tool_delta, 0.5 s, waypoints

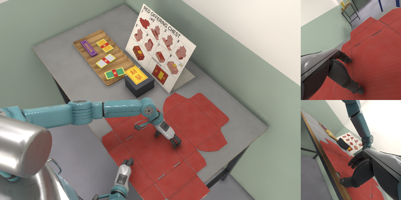R -107 1142 409, 14 85 51, 24 -53 81, 47, tips 19 12 125, 21 74 125, 4 74 125. L 66 1157 556, 2 100 1, -85 1 52, 90, tips 12 5 124, 20 -96 126, 2 -104 125. Base. Camera 1173, -1 83 56, 100 1 0

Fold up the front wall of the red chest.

R493507498488499500488t493513499i500500500m500500500 L504505515498502501483t503490502i501505501m502506501 B500500500
